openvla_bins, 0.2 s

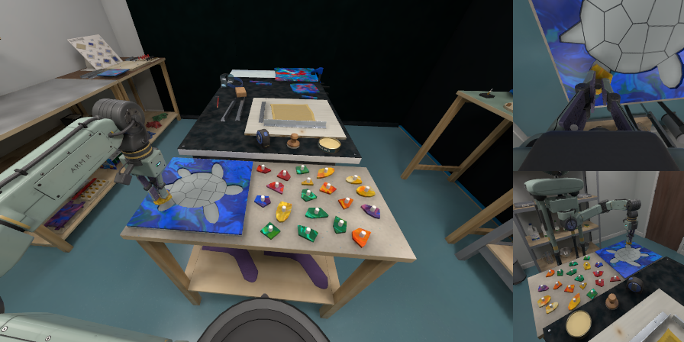R -292 66 561, 0 74 67, 98 14 -16, 9. Base. Camera 494, 0 -74 -67

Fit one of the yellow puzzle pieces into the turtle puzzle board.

128 131 130 128 128 128 14 128 128 128
